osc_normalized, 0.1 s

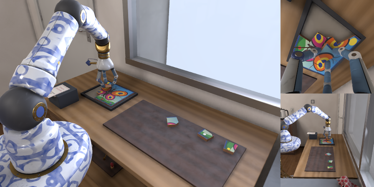R 554 291 62, 0 0 -100, 100 7 0, 38, tips 0 -28 147, 21 12 145, -24 15 147. Base. Camera -54 -512 576, 64 58 -51, 67 -74 -2

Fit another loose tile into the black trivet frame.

[0.017, 0.107, -0.028, -0.001, -0.001, 0.107, 0.68, 0.000, 0.000, 0.000, 0.000, 0.000, 0.000, 0.000, 0.000, 0.000, 0.000, 0.000, 0.000]
